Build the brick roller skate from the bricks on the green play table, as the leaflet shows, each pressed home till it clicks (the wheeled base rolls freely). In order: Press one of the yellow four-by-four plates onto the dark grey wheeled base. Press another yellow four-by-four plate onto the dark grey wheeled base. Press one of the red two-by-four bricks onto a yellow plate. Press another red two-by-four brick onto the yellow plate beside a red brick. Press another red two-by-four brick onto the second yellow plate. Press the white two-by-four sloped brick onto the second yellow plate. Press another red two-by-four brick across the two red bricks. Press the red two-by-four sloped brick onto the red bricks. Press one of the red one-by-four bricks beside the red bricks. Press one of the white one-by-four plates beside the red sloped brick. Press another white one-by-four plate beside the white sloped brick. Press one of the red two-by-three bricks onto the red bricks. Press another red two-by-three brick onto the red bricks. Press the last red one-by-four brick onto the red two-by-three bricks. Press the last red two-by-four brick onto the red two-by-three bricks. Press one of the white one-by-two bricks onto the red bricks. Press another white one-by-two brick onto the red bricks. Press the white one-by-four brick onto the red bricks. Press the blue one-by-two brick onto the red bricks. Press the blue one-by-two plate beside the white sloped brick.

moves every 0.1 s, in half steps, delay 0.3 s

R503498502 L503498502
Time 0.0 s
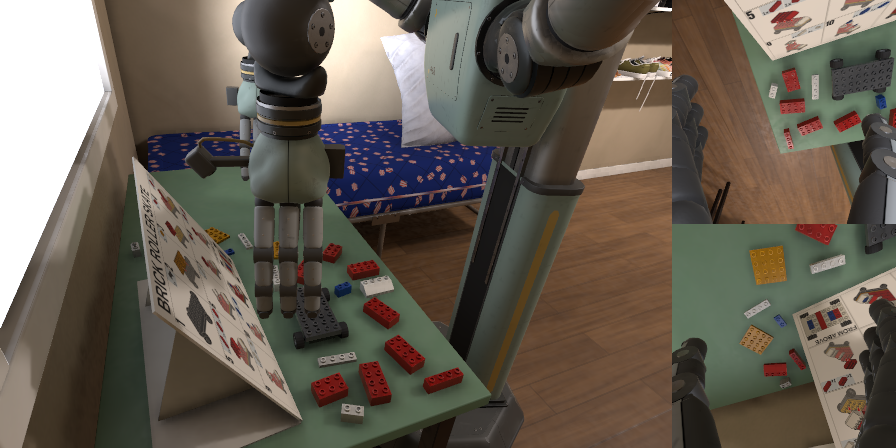C531 R466574433501600500508500400126t500425645i523574647m500574647r477574647e485478502 L489567340499600500493500600126t500576645i523426647m500426647r477426647e558471321

hold
L503498500500498500500
L505498496500496500500
L508498496500492503500
L510500493500488503500e511504495
L514502491502486501500e512502497
L517502487502484501500e516506495
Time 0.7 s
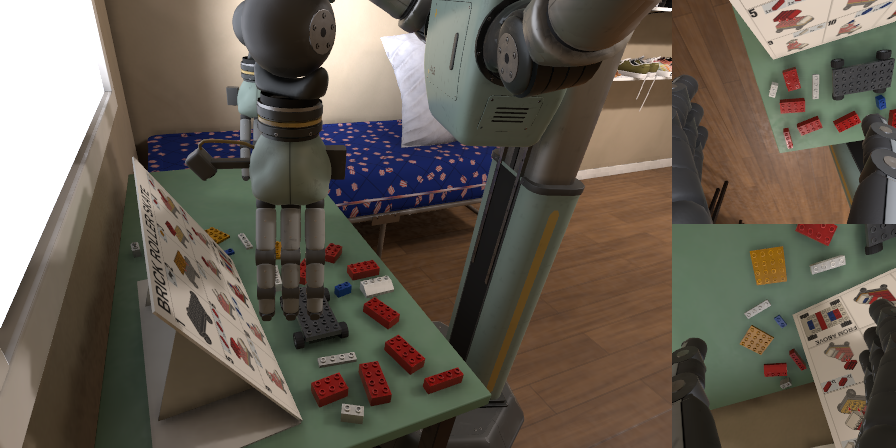C531 R466574433501600500508500400126t500425645i523574647m500574647r477574647e485478502 L490567339499600500490499600126t500576645i523426647m500426647r477426647e559472321

R500500503 L517504487502482501500e519512491
L519504487503478502500e521514491
L521508488506476502500e525516489
L523510489506474502500e525518489
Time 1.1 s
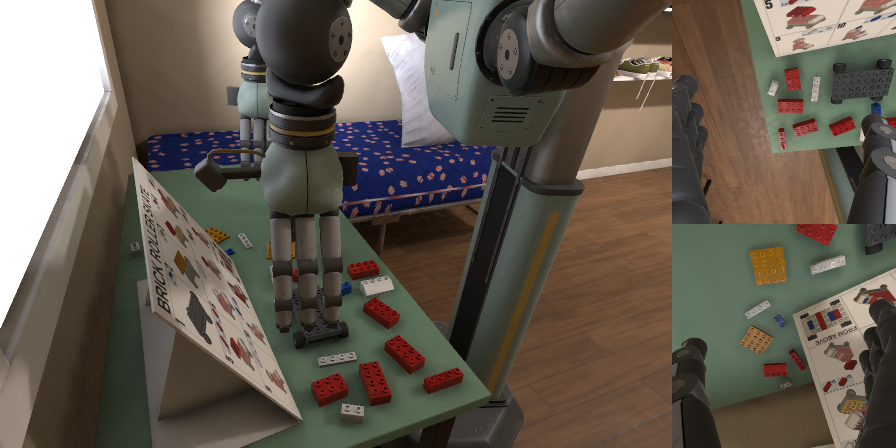C531 R466574433501600500508500400126t500425645i523574647m500574647r477574647e485478502 L492568337498600502479498598126t500576645i523426647m500426647r477426647e563473319

L523514492506472502500e525522489
L524516495507470500500
L523520499507470500500
L520522503508470499500
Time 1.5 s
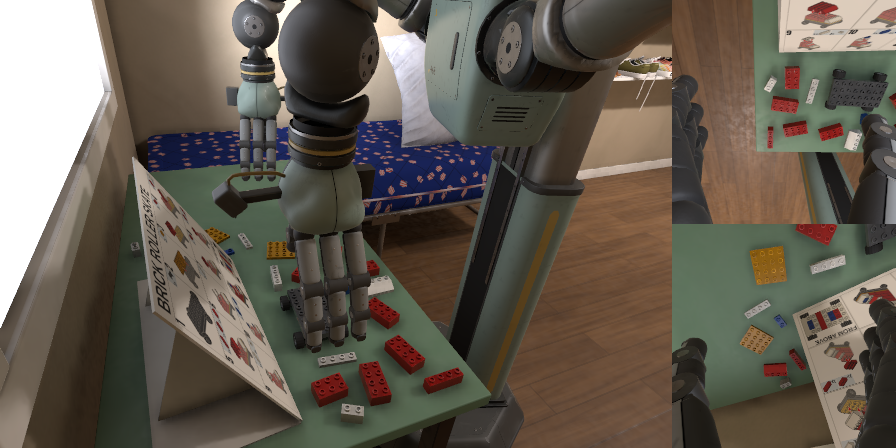C531 R466574433501600500508500400126t500425645i523574647m500574647r477574647e485478502 L497570334496600506461493592126t500576645i523426647m500426647r477426647e569477317

L520524507510470500500e522540487
L519528514513468499500e523550485
L516530522514470498500e515548486
L512530528512472497500e509546487
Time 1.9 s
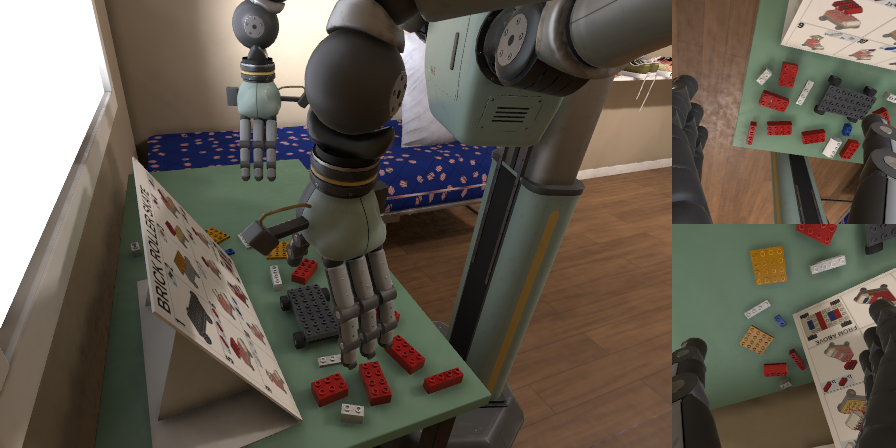C531 R466574433501600500508500400126t500425645i523574647m500574647r477574647e485478502 L501575333494599511441487580126t500576645i523426647m500426647r477426647e575483314

L508532536514472495500e502556487
L505532541514472495500e502558487
L501530546514474495500e495556489
L498528550514478495500e490554490
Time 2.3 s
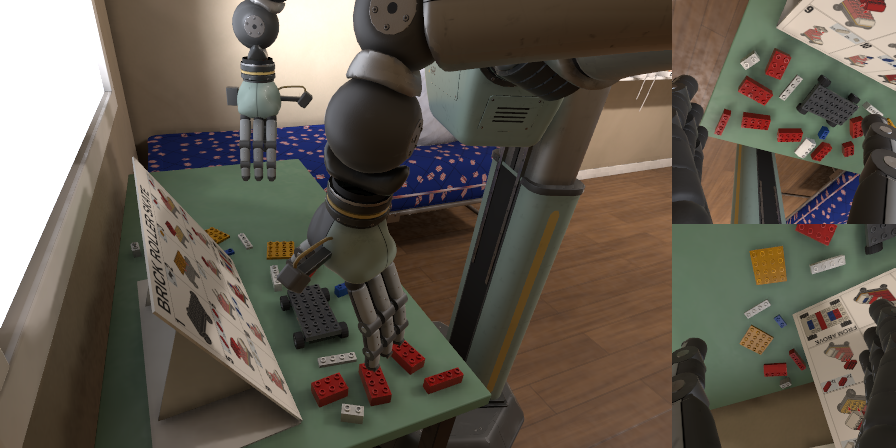C531 R466574433501600500508500400126t500425645i523574647m500574647r477574647e485478502 L503582338492598520425481563126t500576645i523426647m500426647r477426647e580493311

L496526556513480492500e479552492
L492522561511480491500e470546493
L492520561511482491500e465544497
L490516562509484491500
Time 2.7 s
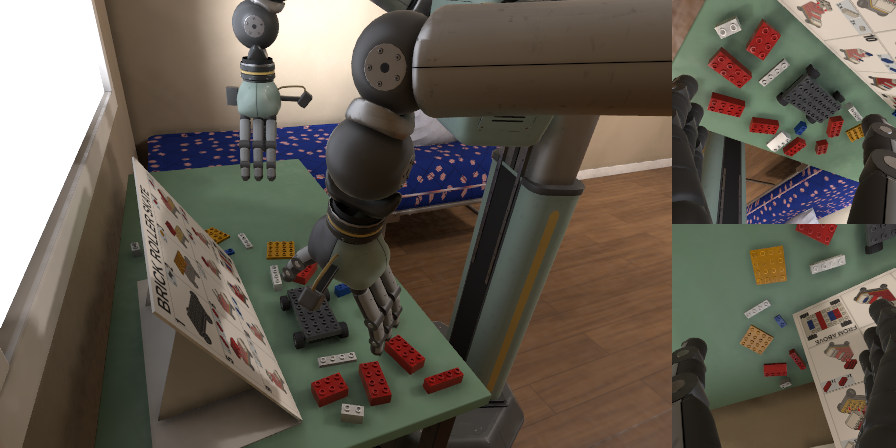C531 R466574433501600500508500400126t500425645i523574647m500574647r477574647e485478502 L503589349492595529413479545126t500576645i523426647m500426647r477426647e579505309

L491512560506486492500
Re501502496 L492510559504486491500e454528501
L493508557503488490500e452522502
L492504556500488490500e444512502
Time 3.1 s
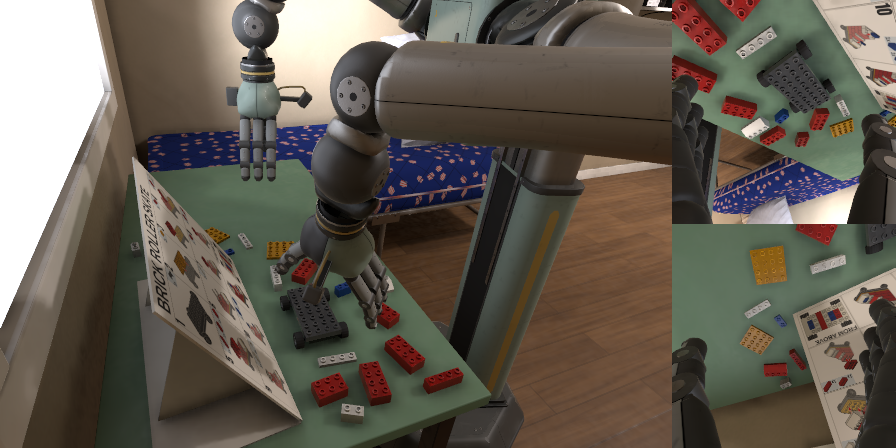C531 R466574433501600500508500400126t500425645i523574647m500574647r477574647e485478502 L501593362494594535407482532126t500576645i523426647m500426647r477426647e573514308

L495504548497490490500e445504504
L495502541496490492500e449498505
L497500535493490492500e452492507
L497498528490492493500e449488509
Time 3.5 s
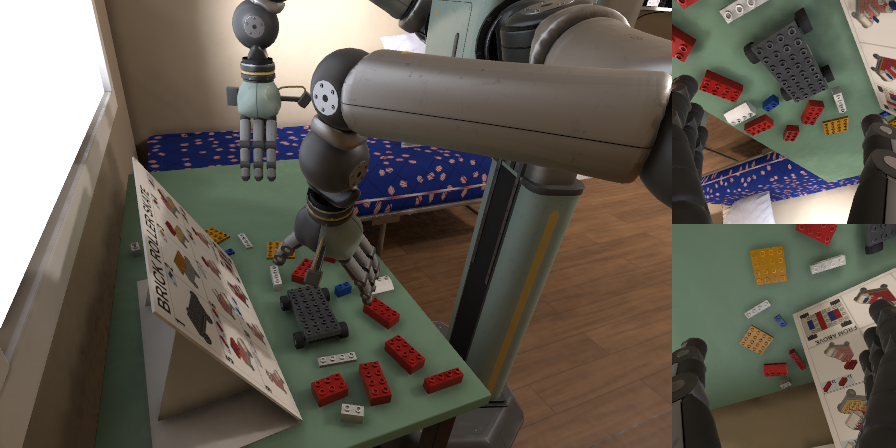C531 R466574433501600500508500400126t500425645i523574647m500574647r477574647e485478502 L499595373498593535403489523126t500576645i523426647m500426647r477426647e563518309

L497496520489492495500e454486509
L498496516489490495500e460480511
L500496510488490496500e465476511
L499494504487492498500e466474512
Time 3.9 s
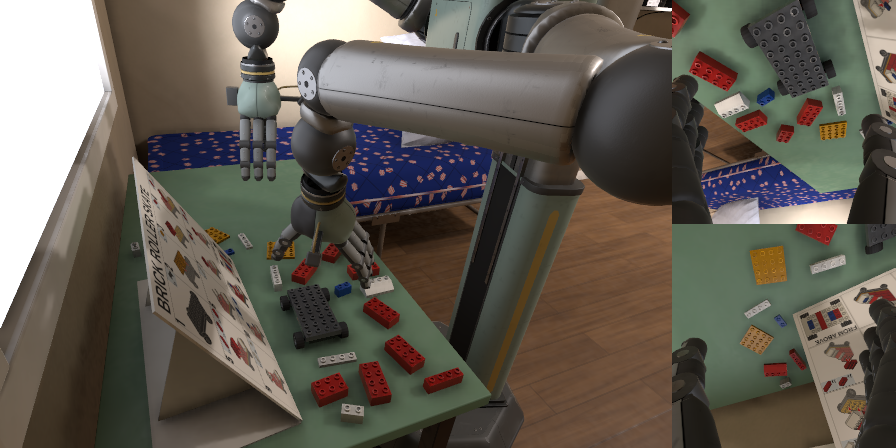C531 R466574433501600500508500400126t500425645i523574647m500574647r477574647e485478502 L498596380501595530401496517126t500576645i523426647m500426647r477426647e552517310

L500494500485490497500e466470510
L499492494485490497500e469468512
L499492492486490499500e476468512
L500492490487490501500e481472513
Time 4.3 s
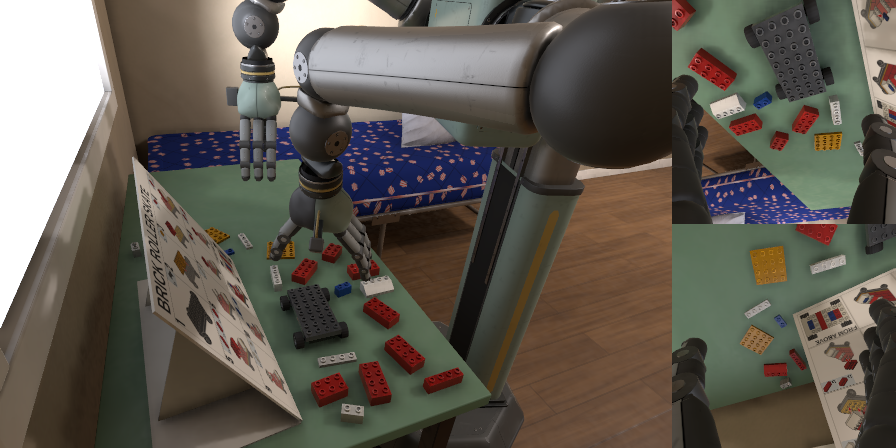C531 R466574433501600500508500400126t500425645i523574647m500574647r477574647e485478502 L497595381502598521400500509126t500576645i523426647m500426647r477426647e545512313

L498492489487492501500e482470511
L499492487487492501500e482472511
L501492488489492502500e487474511
L500492490492492501500e490476510
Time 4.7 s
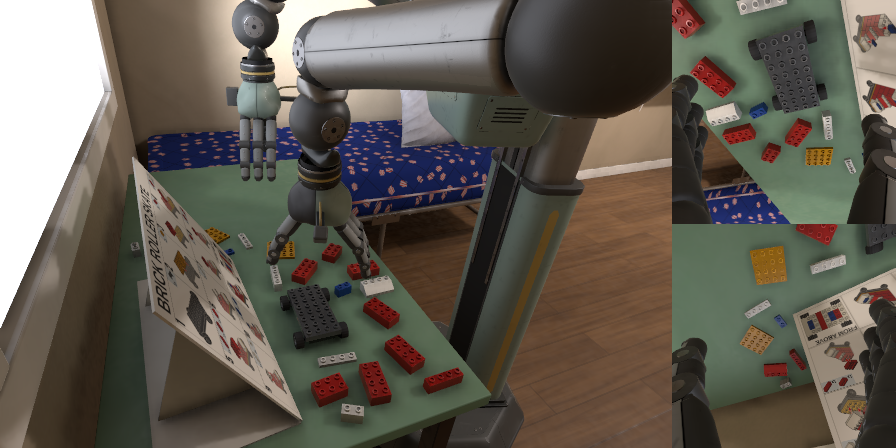C531 R466574433501600500508500400126t500425645i523574647m500574647r477574647e485478502 L497594379502599511400501501126t500576645i523426647m500426647r477426647e540505315

L500494490492494501500e490486507
L499492492493496500500e490484507
L502494494494496501500
L502496497
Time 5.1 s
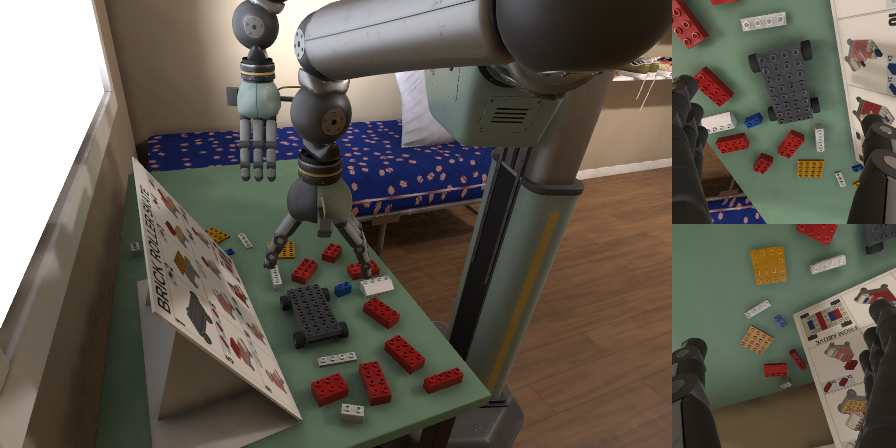C531 R466574433501600500508500400126t500425645i523574647m500574647r477574647e485478502 L496593375500600504400501495126t500576645i523426647m500426647r477426647e537499317

hold
hold
hold
hold
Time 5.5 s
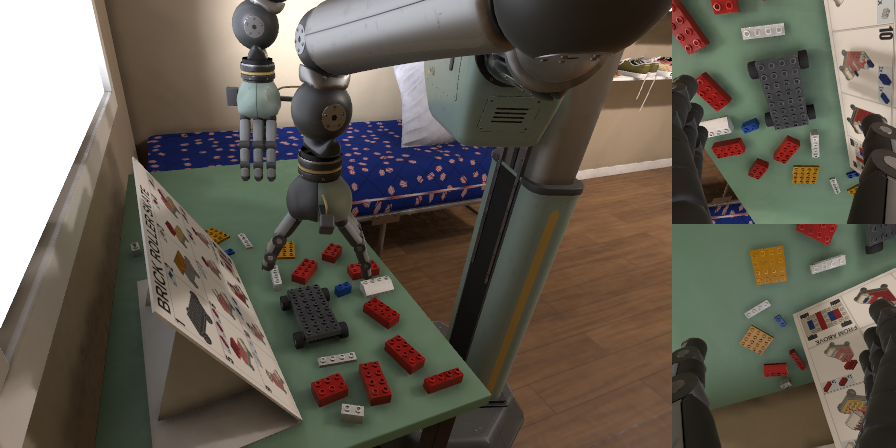C531 R466574433501600500508500400126t500425645i523574647m500574647r477574647e485478502 L496592374500600501400500493126t500576645i523426647m500426647r477426647e537497318

hold
L502496504
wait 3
B500499504
B500497512
B500493523
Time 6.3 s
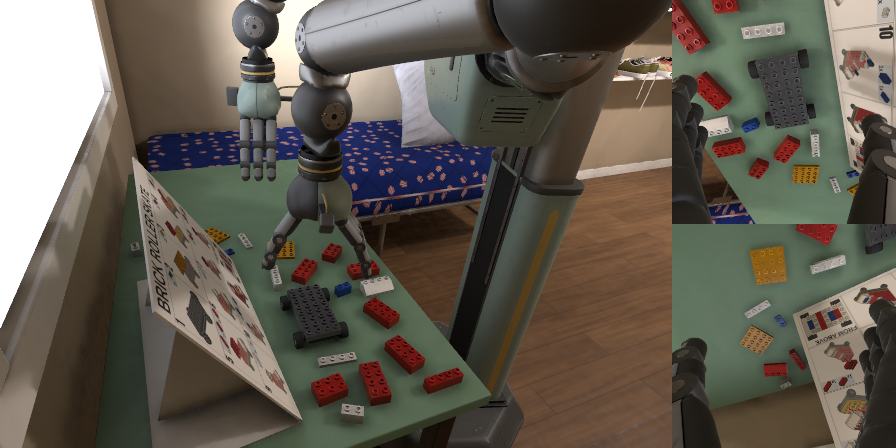C531 R466574433501600500508500400126t500425645i523574647m500574647r477574647e485478502 L496592374500600501400500493126t500576645i523426647m500426647r477426647e536497318

B499490534
B499487544
B500484554
B500482561
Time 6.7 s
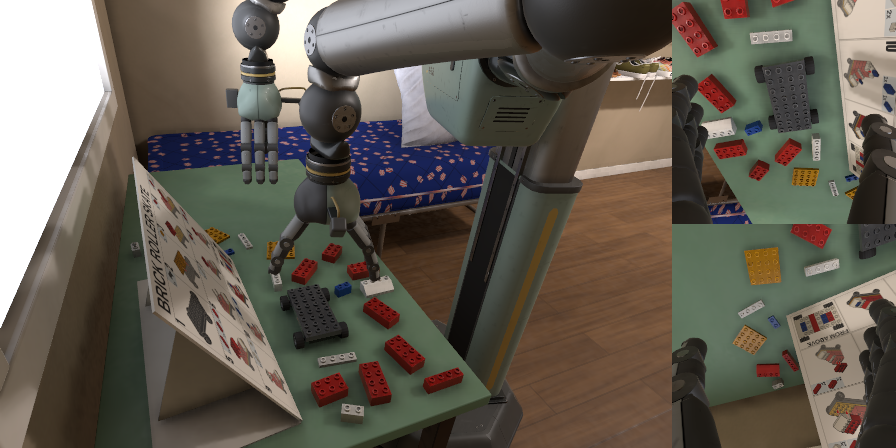C531 R467574429501600500513500401126t500425645i523574647m500574647r477574647e483478499 L500592372500600501401500488126t500576645i523426647m500426647r477426647e541497318

B500481567
B500479571
B500478576
B500477579
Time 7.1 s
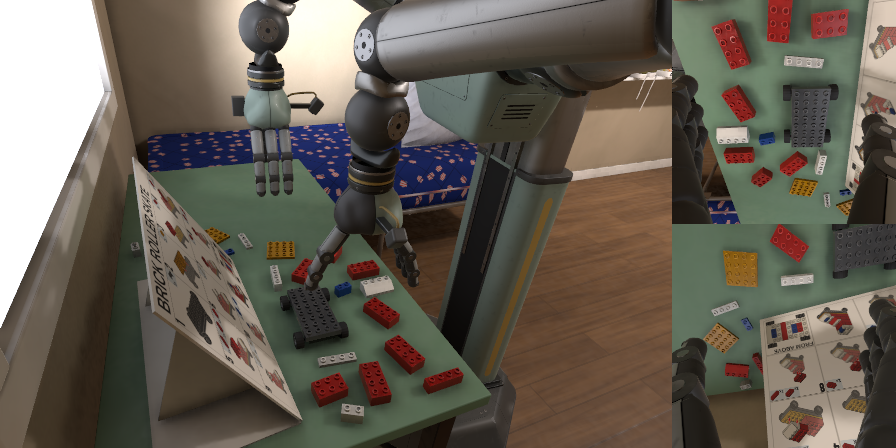C531 R473574417501600500530500405126t500425645i523574647m500574647r477574647e477478489 L515592366500600501404500472126t500576645i523426647m500426647r477426647e563497319

B500477579
B500478578
B500479575
R501498502 L501498502 B500480571
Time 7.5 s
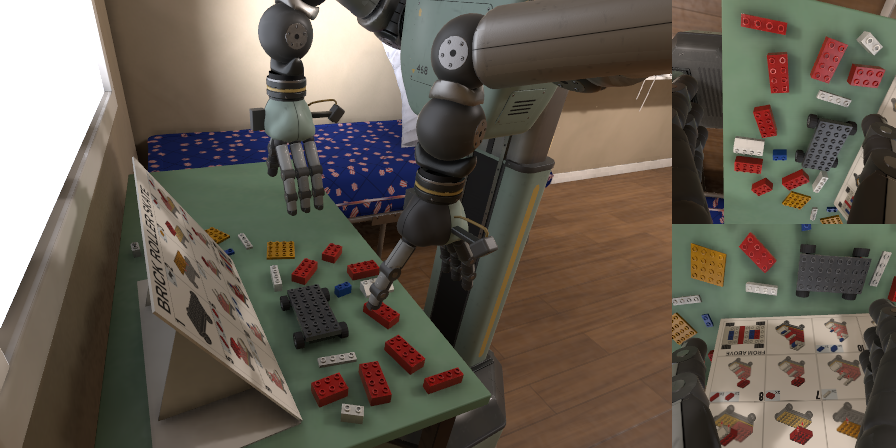C531 R484574401500600501551500414126t500425645i523574647m500574647r477574647e471478474 L536592361500600501413500450126t500576645i523426647m500426647r477426647e593497327

B499481564
B499483557
B500486548
B500489539
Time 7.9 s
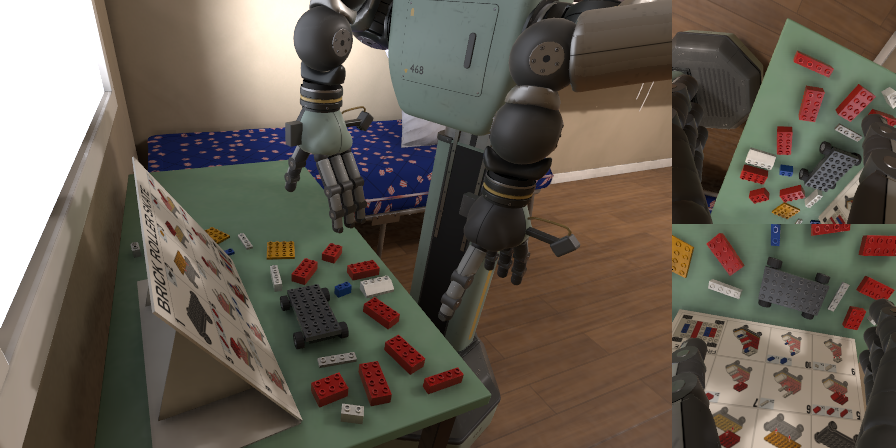C531 R497574389500600501569500427126t500425645i523574647m500574647r477574647e469478456 L557592362499600500426500432126t500576645i523426647m500426647r477426647e621497341

B500492529
B500495519
hold
hold
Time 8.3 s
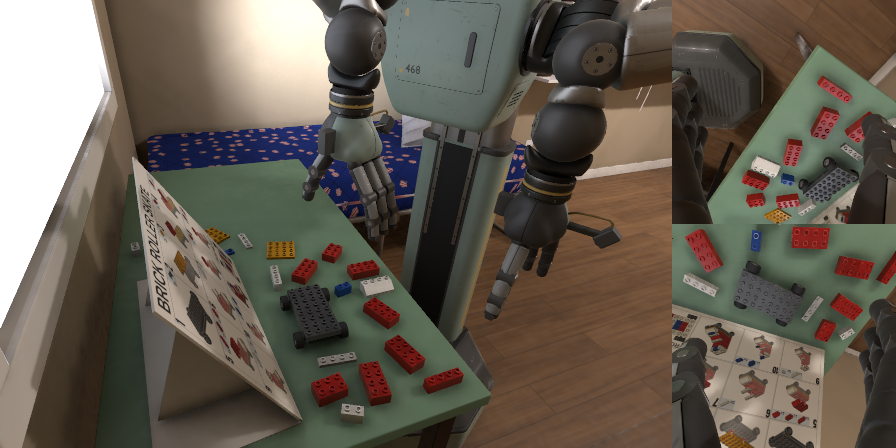C531 R507574384500600501578500438126t500425645i523574647m500574647r477574647e470478445 L570592365499600500436500423126t500576645i523426647m500426647r477426647e638497354

hold
Ri500502499r500502499 B500500501
Ri500510496r500510496
Ri500517491r500517491
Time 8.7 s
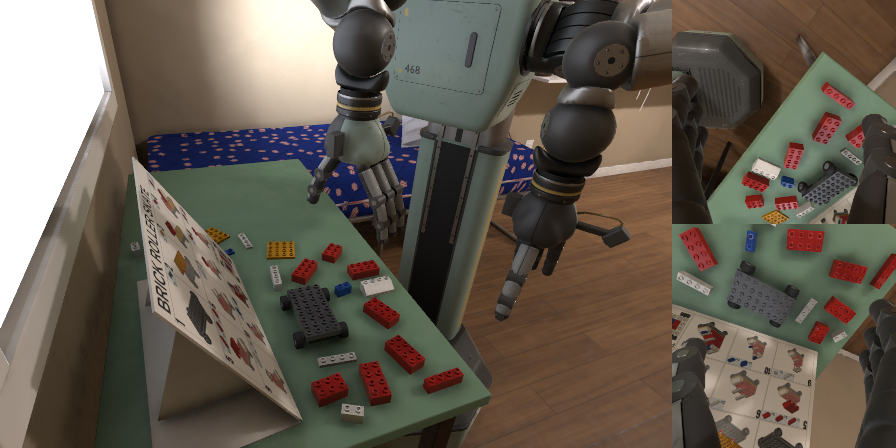C531 R508574383500600501579500439126t500425645i523574647m500574647r477574647e470478443 L572592365499600500438500421126t500576645i523426647m500426647r477426647e641497358

Ri500515492r500515492
Ri500516490r500516490
Ri500515489r500515489
hold
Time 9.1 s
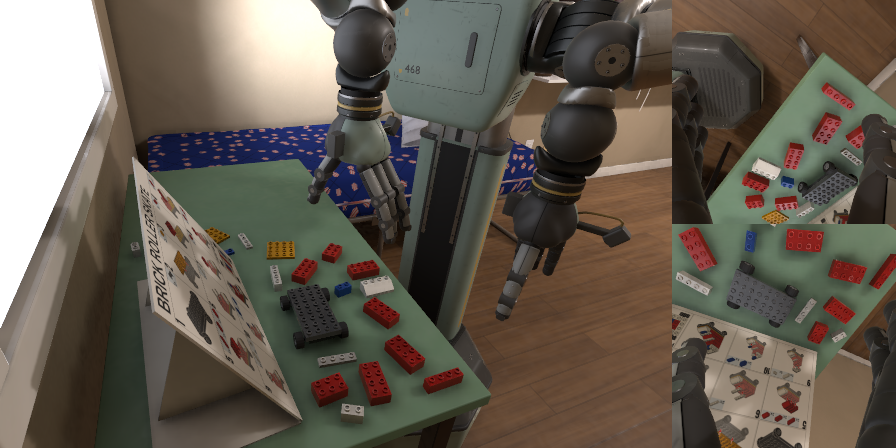C531 R509574382500600501580500439126t500425645i523585641m500574647r477585641e470478442 L572592365499600500438500421126t500576645i523426647m500426647r477426647e641497358

hold
Ri500503497r500503497
R489502511t500504500m500497500
R471506527t500507500m500493500
R450512545t500509500m500491500
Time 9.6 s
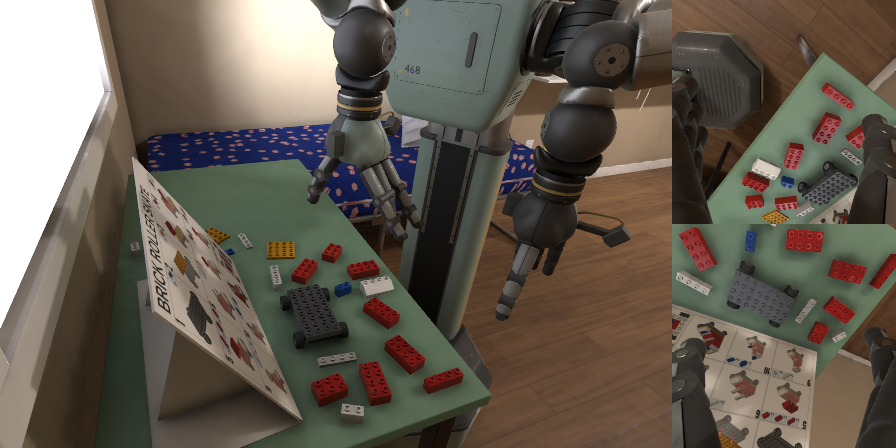C531 R509574382500600501580500439126t500424645i523600631m500574647r477600631e470478442 L572592365499600500438500421126t500576645i523426647m500426647r477426647e641497358

R434518559t500510500m500490500
R428520566500492500500t500509500m500490500e441502554
R432518561500478500500t500508500m500489500
R438514557500468500500t500506499m500489499
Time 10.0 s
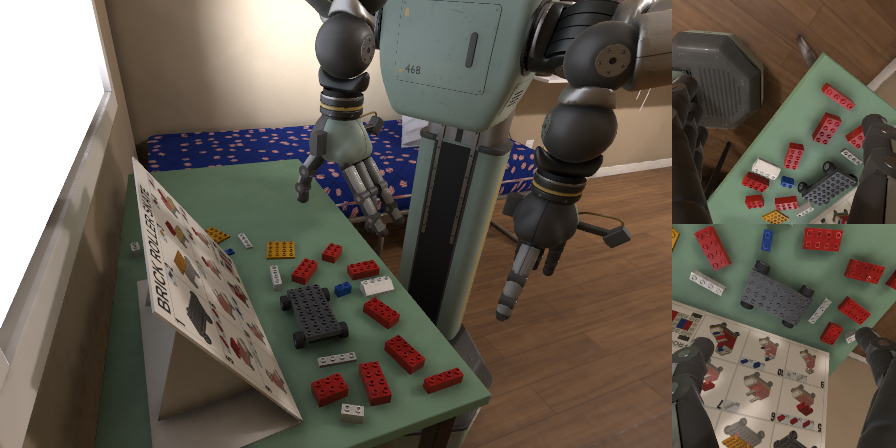C531 R501576389500600501580500439115t500432645i523600632m500565647r477600632e464479447 L572592365499600500438500421126t500576645i523426647m500426647r477426647e641497358

R441514552500464500500t500506499m500489499
R441516552500464500500t500507499m500489498
R439518555500464500500t500508500m500489495e465500554
R439516555500464500500t500508500m500491493e469498553
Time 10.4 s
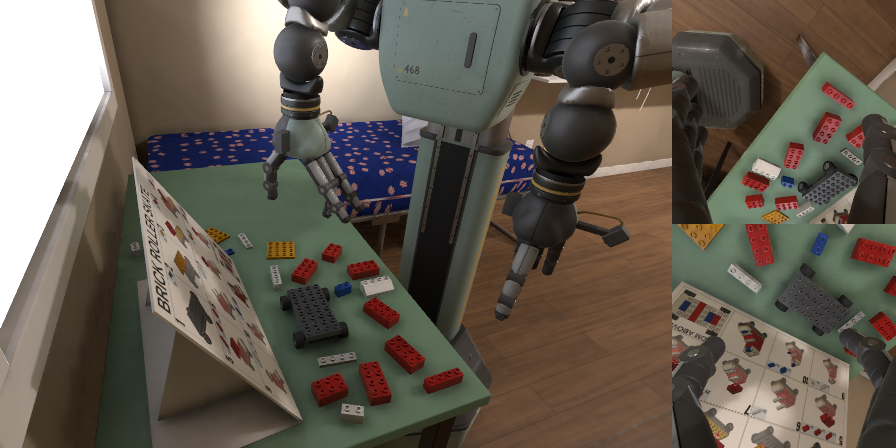C531 R486581402501600500589500454093t500441645i523600632m500552647r477600632e452479459 L572592365499600500438500421126t500576645i523426647m500426647r477426647e641497358

R439514555500464500500t500509499m500495493e472502555
R439516555500462500500t500509496m500496493e472506557
R439516555500462500500t500509493e472512557
R439516555500464500500t500509490e468526560
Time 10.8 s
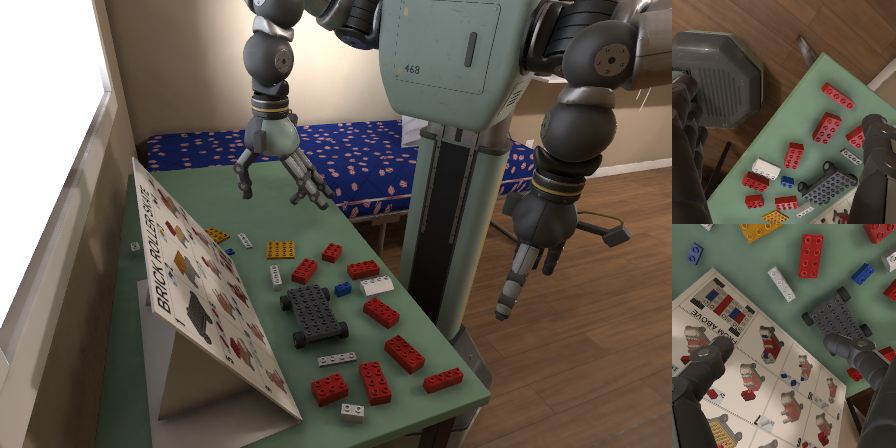C531 R473584413501600500598499481071t500449645i523600632m500538641r477600632e444479472 L572592365499600500438500421126t500576645i523426647m500426647r477426647e641497358

R439516557500464500500t500505493e470530561
R439516555500462500500t500504494e478522559
R439516553500462502500t500502500i500502498m500496499r500502498e478528561
R441516554500464502500t500505503i500500499m500489497r500500499e480534560
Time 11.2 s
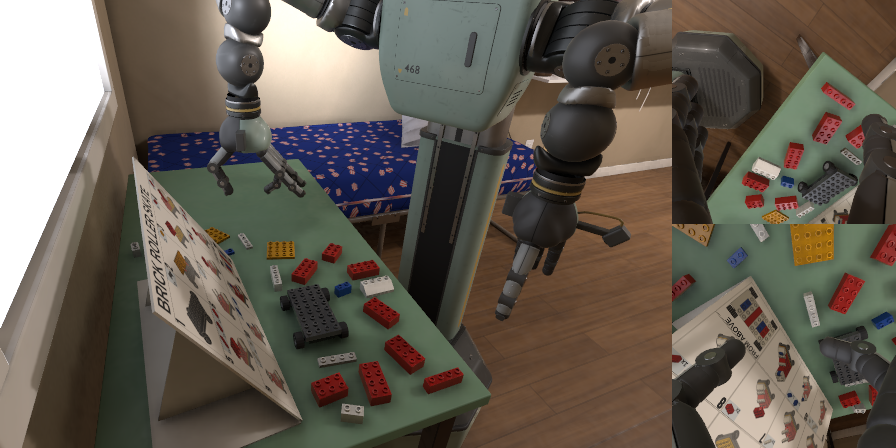C531 R460588425502600500600498508057t500461637i523600632m500535635r477600632e437482486 L572592365499600500438500421126t500576645i523426647m500426647r477426647e641497358

R441516554502464500500t500499500i500503497m500501500r500503497
R439516555502462500500t500499498i500503498m500504501r500503498
R441516554500462500500i500502498r500502498
R445524550500464500500i500504496r500504496e493532547
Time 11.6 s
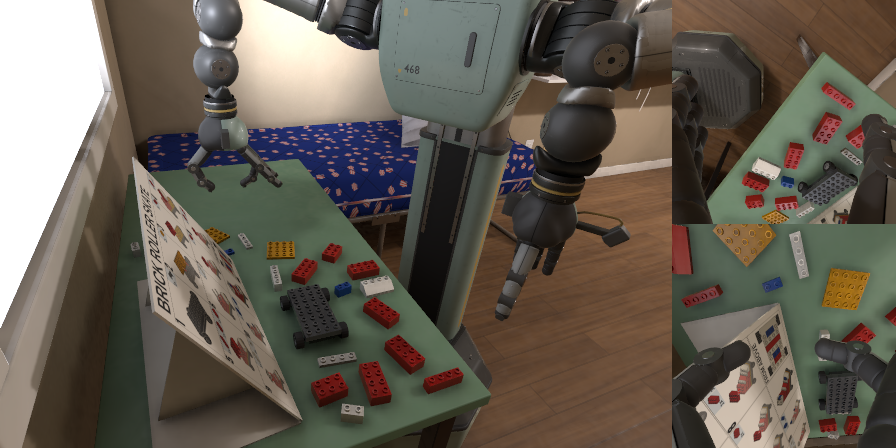C531 R447592436502600500593498536046t500465636i523598633m500529633r477598633e432488500 L572592365500600500438500421126t500576645i523426647m500426647r477426647e641497358

R450536545500464500500e494536535
R462554536502462500500e492540519
R478566518500462502500e490550503
R493572507500466502500e491554491
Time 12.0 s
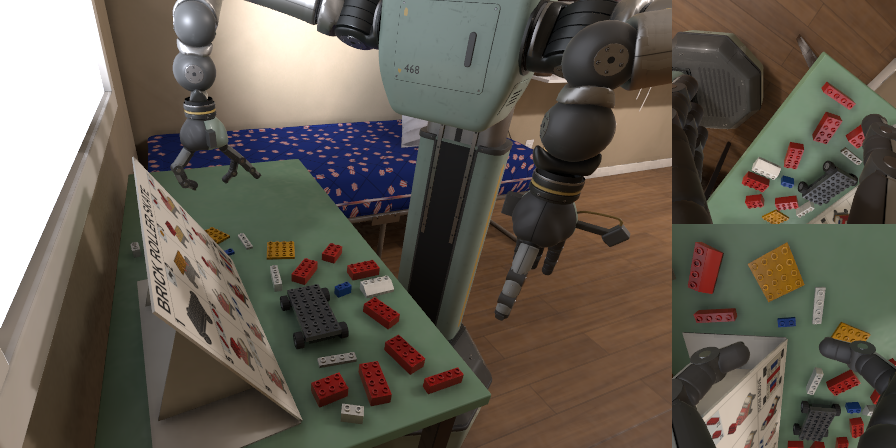C531 R434597447502600501580498560053t500464633i523601631m500535635r477601631e430494513 L572592365500600500438500421126t500576645i523426647m500426647r477426647e641497358

R500568504500470500500e494548483
R502548502500480500500e495534490
R502520502
R502504502500498500500
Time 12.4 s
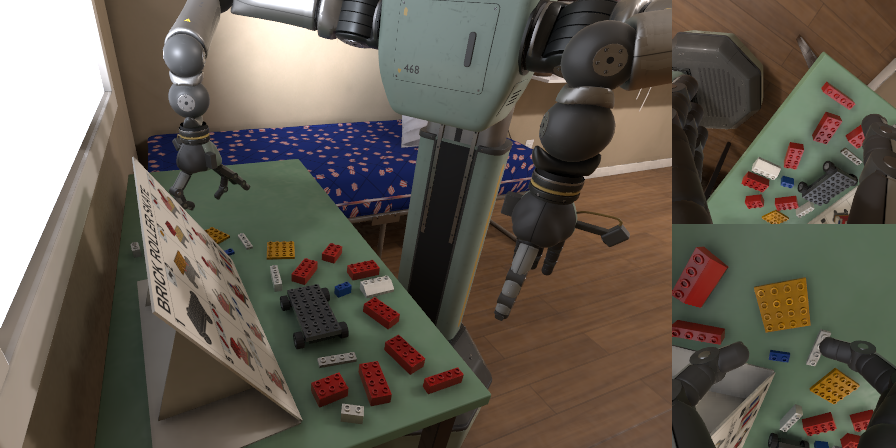C531 R429612451502600502561497579054t500463633i523602629m500535635r477602629e428504515 L572592365500600500438500421126t500576645i523426647m500426647r477426647e641497358

hold
hold
R500516500
R502534500e497524492
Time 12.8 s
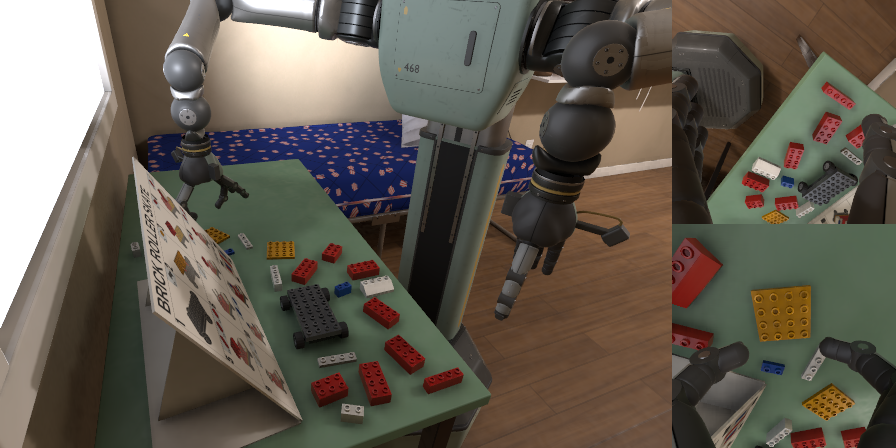C531 R430617451502600502555497583054t500463633i523602629m500535635r477602629e428508514 L572592365500600500438500421126t500576645i523426647m500426647r477426647e641497358

R502546502500500502500e497534490
R502548502e499532486
R502546502
R502540502
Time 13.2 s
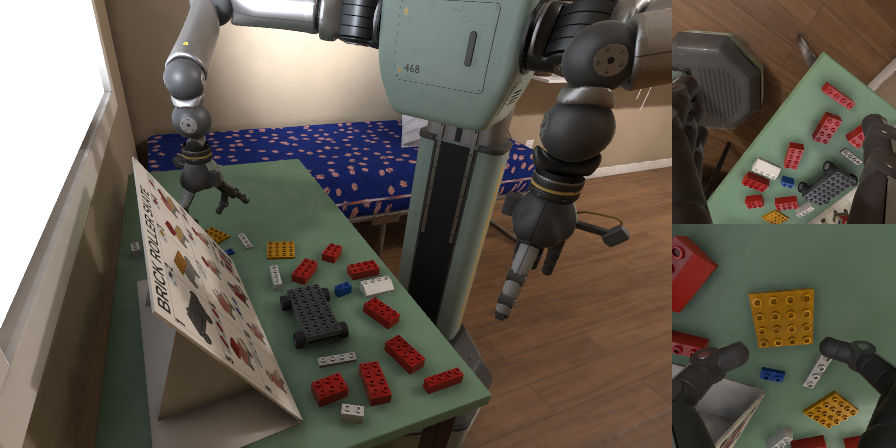C531 R430622451502600502555497583054t500463633i523603629m500535635r477603629e427511513 L572592365500600500438500421126t500576645i523426647m500426647r477426647e641497358

R502530500
R502522502
R500510500
R500506502
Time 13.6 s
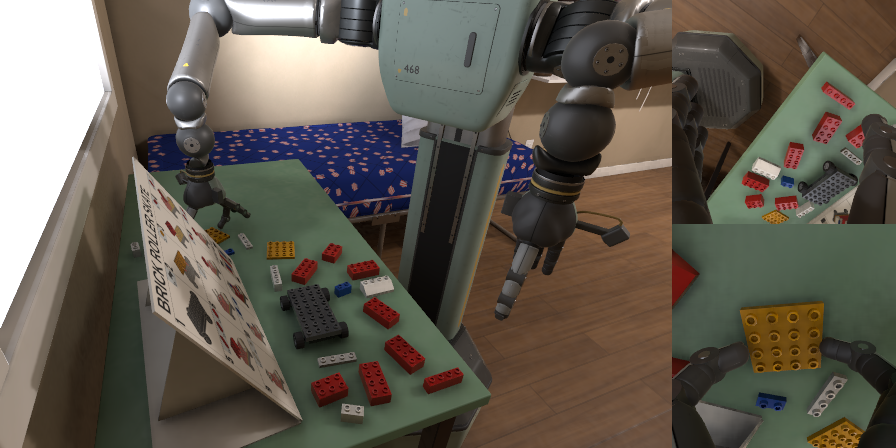C531 R430632451501600503555497583054t500463633i523603629m500535635r477603629e427517510 L572592365500600500438500421126t500576645i523426647m500426647r477426647e641497358

hold
hold
Rt500501499m500495497
Rm500493497
Rm500498500
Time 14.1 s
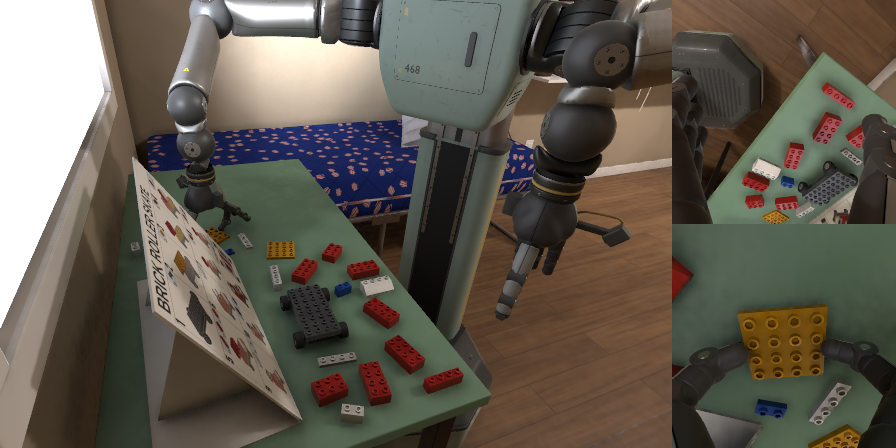C531 R430633451501600503555497583055t500463633i523603629m500536633r477603629e427518509 L572592365500600500438500421126t500576645i523426647m500426647r477426647e641497358

Rt500505499i500498502m500492500r500498502
Ri500497503r500497503
Rt500505499i500496504m500491499r500496504
Ri500494505r500494505
Ri500497503r500497503
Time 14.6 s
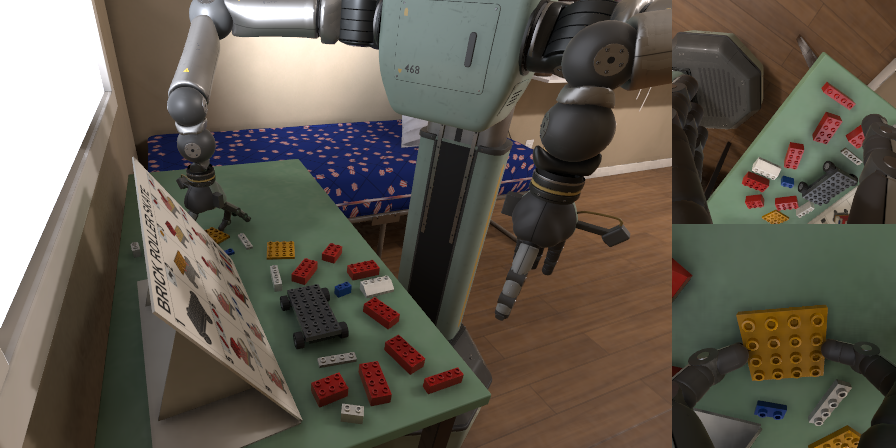C531 R430633451501600502555497583054t500464632i523602629m500536632r477602629e427518509 L572592365500600500438500421126t500576645i523426647m500426647r477426647e641497358

hold
R500500502
hold
R500498502
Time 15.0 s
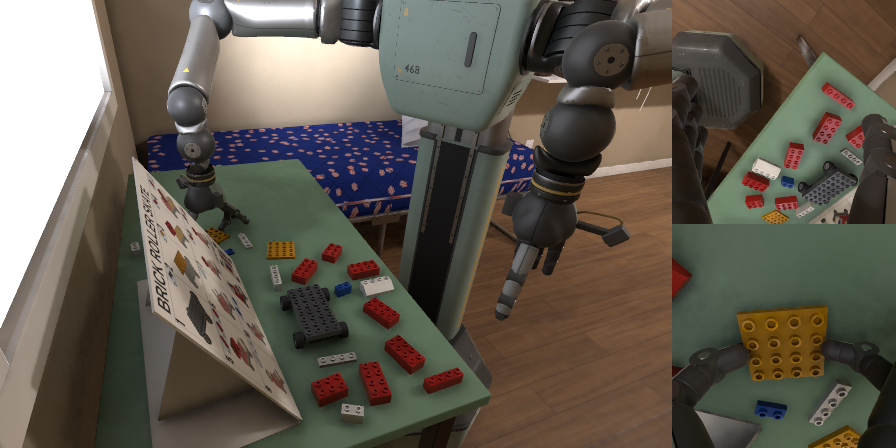C531 R430633451501600503555497583054t500464631i523597634m500535632r477597634e427518509 L572592365500600500438500421126t500576645i523426647m500426647r477426647e641497358

R500496502
R500494502
R502482502
R502464502t500506498m500490497
R508454499498502500500
R521456494500504500500t500507498i500498501m500488497r500498501
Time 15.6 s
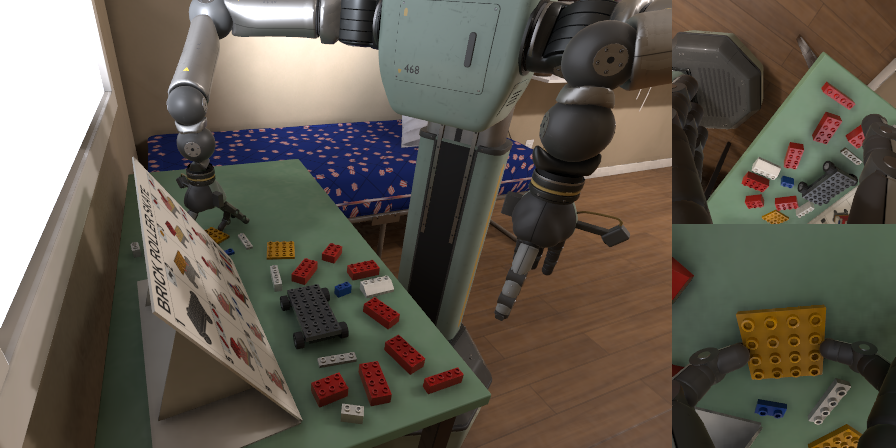C531 R430633451501600502555497583053t500464632i523597634m500535633r477597634e427518510 L572592365500600500438500421126t500576645i523426647m500426647r477426647e641497358

R545462487500508500500
R570464477500514500500t500509498i500497502m500486496r500497502e499484474
R583466467500516500500i500494504r500494504e500488458
R580470462500516500500t500510497i500493504m500485495r500493504e501490448
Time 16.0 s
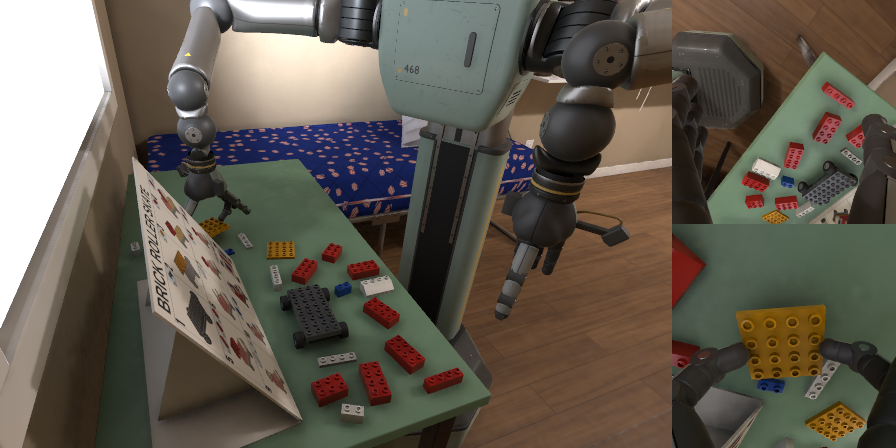C531 R432625450501600502557498582053t500464632i523597634m500535633r477597634e427515512 L572591365500600500438500421126t500576645i523426647m500426647r477426647e641497358

R576474456500516500500t500511497i500494504m500484495r500494504e505492433
R568478443500516500500t500511496i500494503m500483494r500494503e508492421
R563484433500518498500e513498414
R561490425500518498500t500513495i500496503m500481493r500496503e517500412
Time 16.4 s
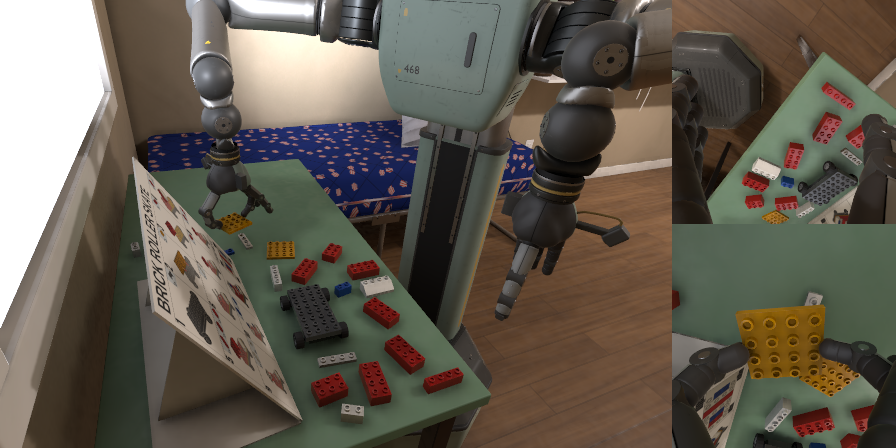C531 R448618444501600502566498576053t500464632i523591638m500534633r477591638e427512505 L572592365500600500438500421126t500576645i523426647m500426647r477426647e641497358

R560490419500516500500
R561488413498516500500t500514495i500496502m500479492r500496502
R564490415498518498500e540500405
R565492413500518498500t500515495m500478492e550484400
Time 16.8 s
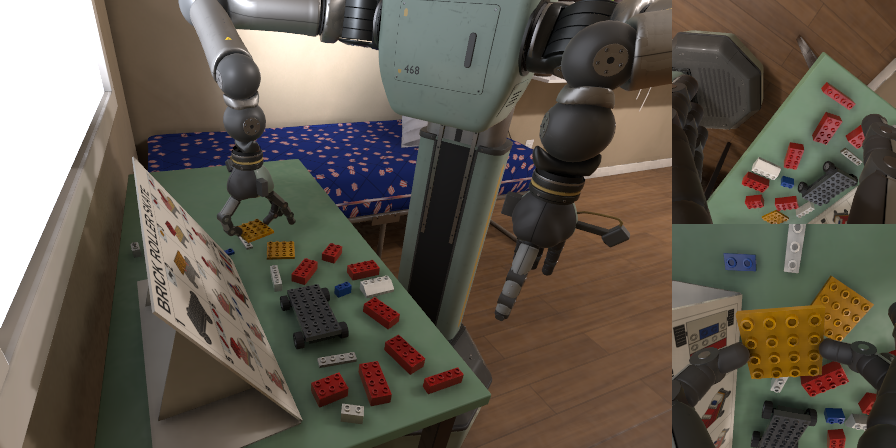C531 R462614429502600502575497566053t500464632i523585641m500534633r477585641e430511487 L572592365500600500438500421126t500576645i523426647m500426647r477426647e641497358

R563490411500518500500i500497501r500497501e558486401
R563492411498518500500e561500411
R563498411498518500500
R561508413498518500500
